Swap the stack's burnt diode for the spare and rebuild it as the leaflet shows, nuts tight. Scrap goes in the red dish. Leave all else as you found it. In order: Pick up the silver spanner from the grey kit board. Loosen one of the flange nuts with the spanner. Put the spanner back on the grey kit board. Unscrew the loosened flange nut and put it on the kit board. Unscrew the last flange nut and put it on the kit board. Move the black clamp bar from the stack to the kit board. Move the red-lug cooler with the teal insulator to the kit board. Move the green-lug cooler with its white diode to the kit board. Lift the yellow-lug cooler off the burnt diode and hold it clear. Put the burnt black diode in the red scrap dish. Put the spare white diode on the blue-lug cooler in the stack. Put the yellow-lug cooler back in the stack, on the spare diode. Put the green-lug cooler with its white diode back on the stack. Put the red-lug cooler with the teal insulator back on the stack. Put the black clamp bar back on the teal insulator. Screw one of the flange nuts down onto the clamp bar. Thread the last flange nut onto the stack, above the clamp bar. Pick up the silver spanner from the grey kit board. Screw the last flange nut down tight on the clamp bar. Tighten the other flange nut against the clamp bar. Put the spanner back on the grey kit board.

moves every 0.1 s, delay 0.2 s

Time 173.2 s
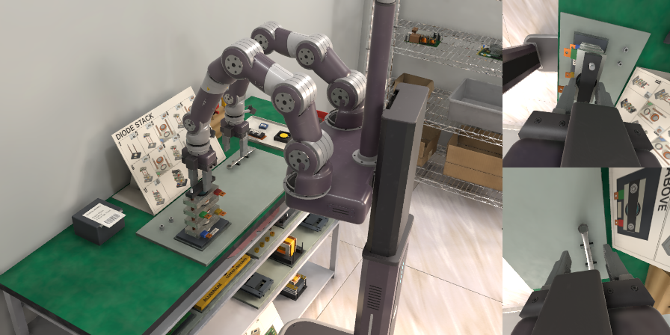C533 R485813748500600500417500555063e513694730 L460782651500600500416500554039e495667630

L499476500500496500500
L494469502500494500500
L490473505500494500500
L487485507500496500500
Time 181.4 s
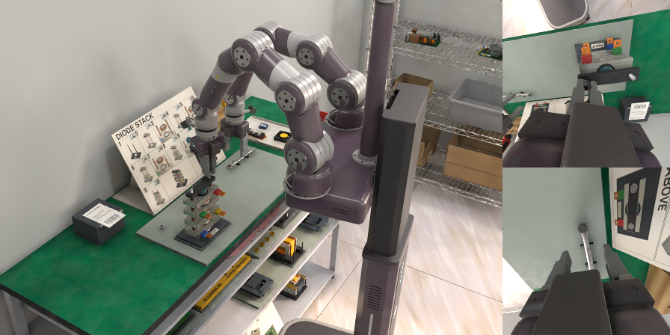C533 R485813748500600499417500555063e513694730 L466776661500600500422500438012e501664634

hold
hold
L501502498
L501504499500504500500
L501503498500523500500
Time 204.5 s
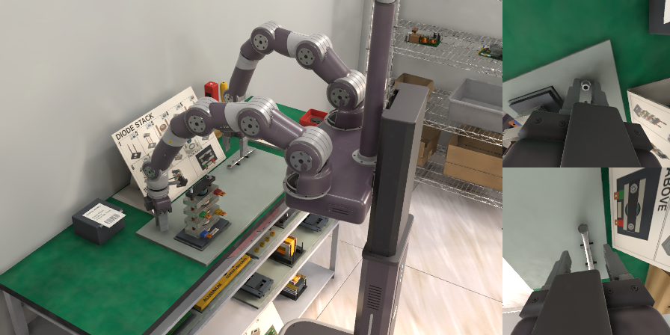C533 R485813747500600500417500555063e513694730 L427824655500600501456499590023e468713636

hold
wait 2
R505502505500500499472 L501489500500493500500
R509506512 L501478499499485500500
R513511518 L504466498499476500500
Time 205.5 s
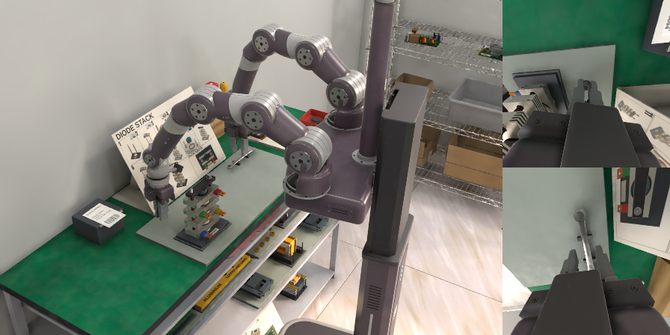C533 R490818755502600498417503555035e515700737 L429808654499600500425499566012e472695634

R501511499 L520449489500461499500
R500505499 L521449489500461499500
R500501499 L522449489500460498500
L523449489499460498500
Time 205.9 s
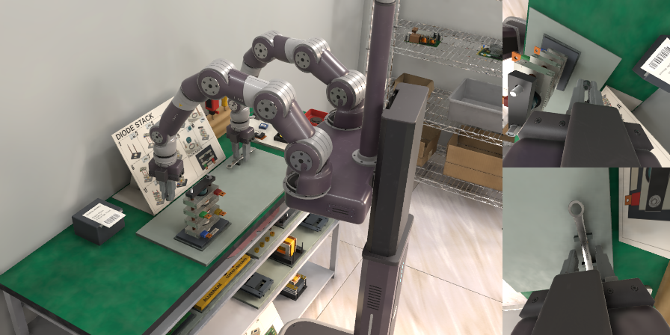C533 R490825756503600498417504555035e514705738 L437786650499600500401499515012e483675629

L524452488499460499500
L524460488499463499500
L524471488500468499500
L520489490500474499500
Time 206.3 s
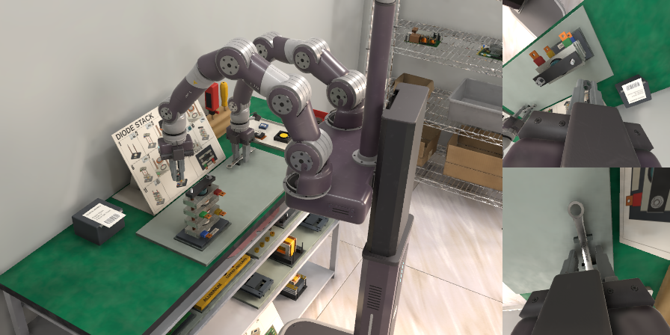C533 R490825756503600498417503555035e514705737 L447766645499600500409499458012e496661623

L514506493500478499500
L508516495499481499500
L504518498500484500500
L502512499500491500500
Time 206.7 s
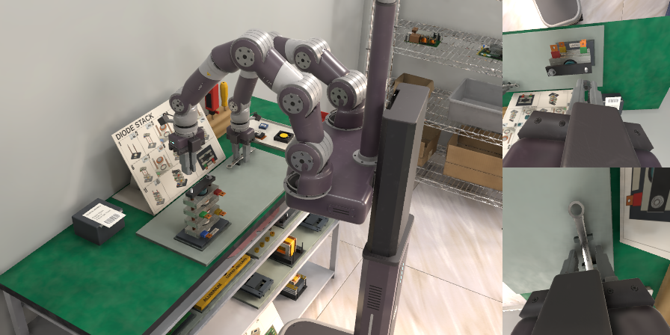C533 R490825756503600498417503555035e514705737 L454763642500600500431500428012e499659622

L501504499
hold
hold
hold
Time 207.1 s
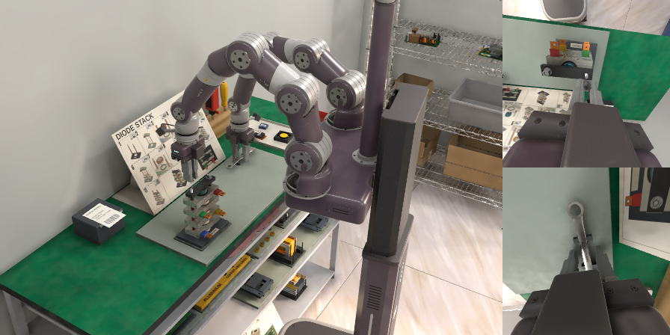C533 R490825756503600498417503555035e514705737 L454768642501600500440500420012e498660622

hold
hold
L501506499
L501512498
L501515498
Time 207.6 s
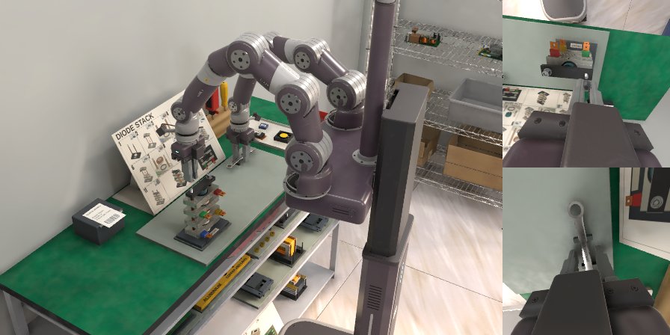C533 R490825756503600498417503555035e514705737 L454769642501600500440500420012e497661623

L501513499
L500509499501500501500
L501505499
L501504499
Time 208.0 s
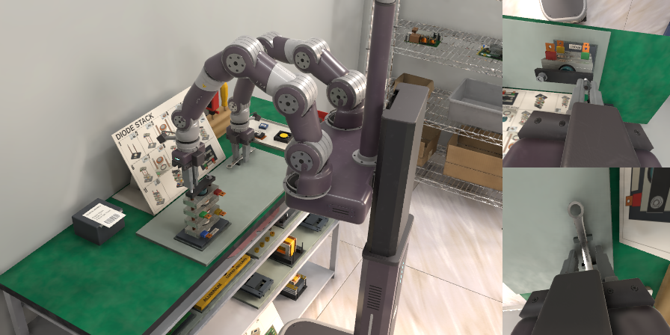C533 R490825756503600498417503555035e514705737 L454775641500600500439500420012e495663624

L501505499
hold
hold
hold
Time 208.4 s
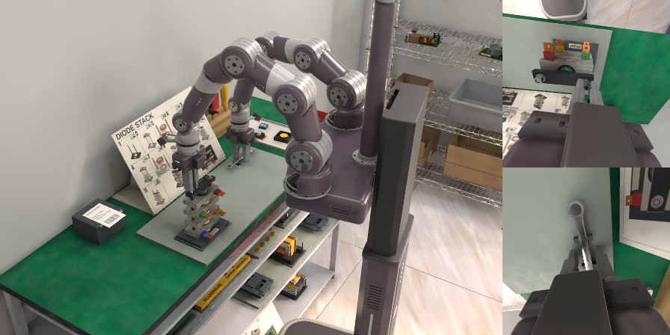C533 R490825756503600498417503555035e514705737 L454776642500600501439500420012e494664624

R501499499500500500465 L502502498
L502504498499503500500
L502504498499523500500
L502502498500544500500
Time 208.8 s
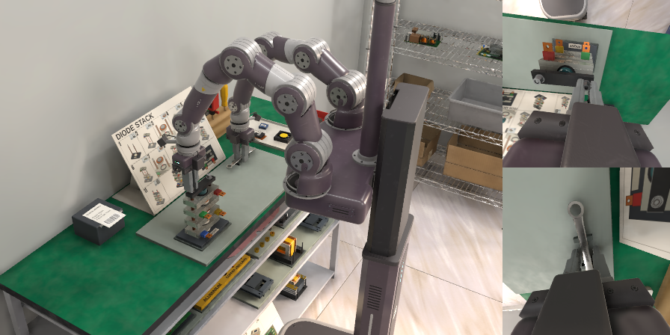C533 R490825756503600498417503555013e514705737 L454777642500600500438500421012e493665624

L502502498500554499500
L502502498500556499500
L502502498500557499500
L501502498500557499500
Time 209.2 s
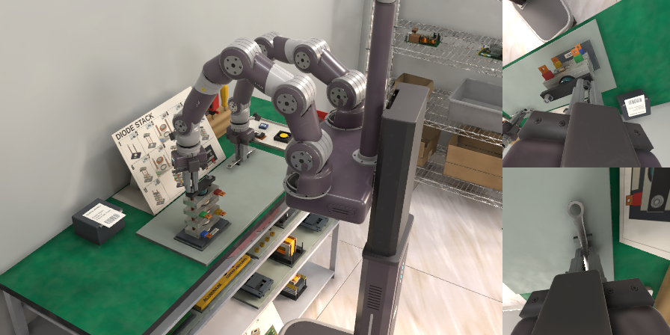C533 R490825756503600498417503555013e514705737 L454777642500600500402500481012e493665624

L501502497500557500500
L501502497500557500500
L501502498500557500500
L501502498500557499500
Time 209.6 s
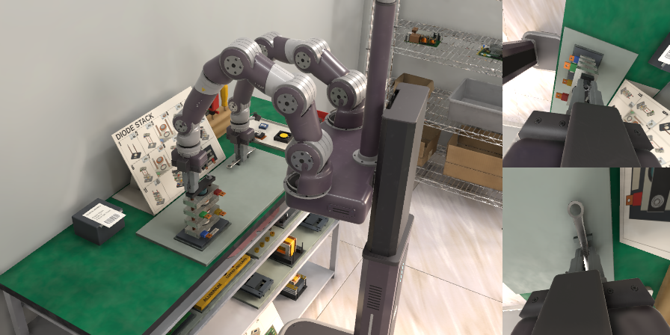C533 R490825756503600498417503555013e514705737 L454777642500600500420500561012e493665624

L501502498500557500500
L501502498500557500500
L501502498500557500500
L501502498500557500500
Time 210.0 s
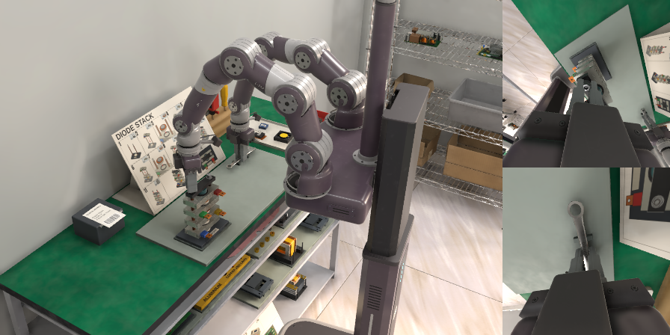C533 R490825756503600498417503555013e514705737 L454777642500600500491500600012e493665624

L501502498500557500500
L501502498500556500500
L501502499500556500500
L501502499500557500500
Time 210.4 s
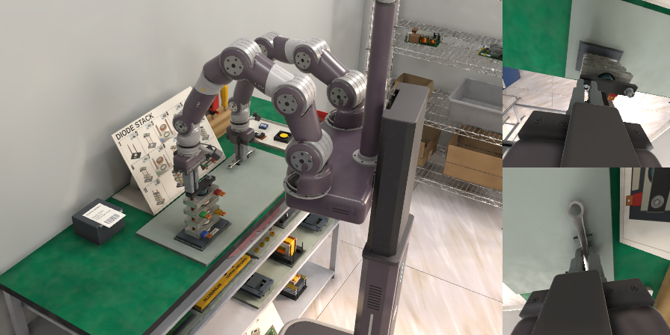C533 R490825756503600498417503555013e514705737 L454777641500600500568500573012e493665624

L501502499500557500500
L501502499500557500500
L501502499500557500500
L501502499500557500500
